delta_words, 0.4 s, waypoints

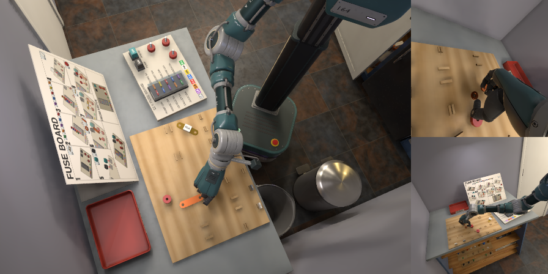R 103 1017 152, -1 100 0, -39 0 -92, 19, tips 17 23 106, 17 71 108, 6 44 74, -10 40 66, -21 39 59. Base. Camera 1045, 8 95 31, 100 -8 0

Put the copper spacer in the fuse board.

R down 24 away 1 open 1t500500500i500500500m500500500r500500500l500499500 B500500500
